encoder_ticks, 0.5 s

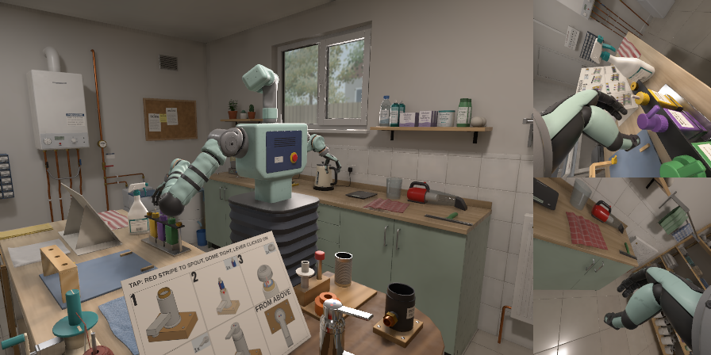R joints 58 15 105 139 -40 -93 23, 31 -562 290, 0 0 -100, -72 -69 0, 40, tips 12 13 104, 18 66 105, 3 66 105. L joints 3 46 -14 133 51 -121 79, 359 343 208, -4 30 -95, -98 -20 -3, 39, tips 13 -13 104, 18 -65 105, 3 -65 105. Torso joints 456. Base. Camera -973 1001 571, 69 -70 -17, -71 -70 -1
2712,2216,3243,3633,1597,986,2305,40,12,13,104,18,66,105,3,66,105,2080,2566,1891,3566,2625,674,2942,39,13,-13,104,18,-65,105,3,-65,105,456,0,0,2048

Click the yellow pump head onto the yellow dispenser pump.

2712,2216,3243,3633,1597,986,2306,40,12,13,104,18,66,105,3,66,105,2001,2691,2064,3405,2663,946,2742,40,13,-13,104,18,-65,105,3,-66,106,456,0,0,2048
